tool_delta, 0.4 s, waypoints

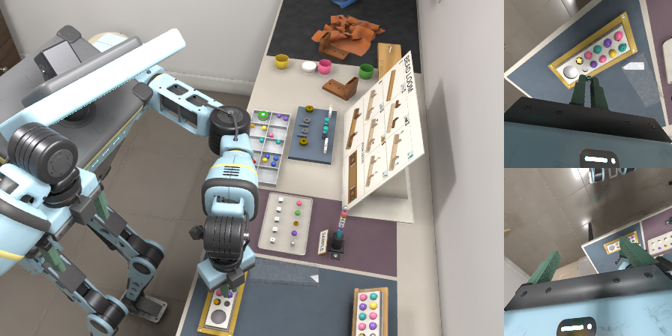R -292 694 478, 0 100 0, 42 0 91, 110. L -48 953 522, 0 100 1, 83 -1 56, 11. Base. Camera 1031, 0 73 68, 100 0 0

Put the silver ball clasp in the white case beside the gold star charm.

R500501500 L497493535500500501497
